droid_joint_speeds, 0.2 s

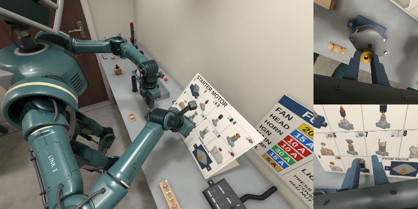R joints 48 76 -46 116 -118 50 29, 533 -331 198, 75 19 -64, 24 -97 -1, 24. L joints 89 -9 -86 72 -92 94 96, 421 -133 155, 1 0 -100, 27 -96 0, 21. Torso joints 411. Base. Camera 252 -613 673, 28 64 -71, 93 -37 3

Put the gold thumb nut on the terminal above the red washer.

[0.00, 0.00, 0.00, 0.00, 0.00, 0.00, 0.00, 0.78, 0.03, 0.01, -0.02, -0.01, 0.04, -0.02, -2.01, 0.86, 0.000, 0.000, 0.000, 0.00]
